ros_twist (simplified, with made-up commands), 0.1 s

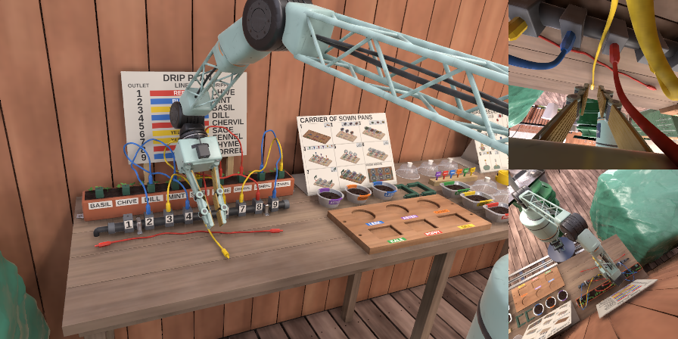R 345 -710 70, -9 71 -70, -99 -12 0, 24. Base. Camera 593 164 602, -35 -85 -38, -93 36 6

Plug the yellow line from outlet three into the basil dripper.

twist: {linear: {x: -0.010, y: 0.107, z: -0.021}, angular: {x: 0.00, y: 0.00, z: 0.00}}
gripper: {position: 0.024}
cmd_vel: {linear: {x: 0.000, y: 0.000}, angular: {z: 0.00}}
